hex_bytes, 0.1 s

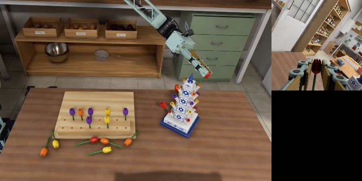R 350 635 866, 48 20 -85, -72 -46 -51, 23. Base. Camera 870, 3 66 75, 100 -5 0

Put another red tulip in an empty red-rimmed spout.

7C07BF8B07B180B7D1E6B800800800
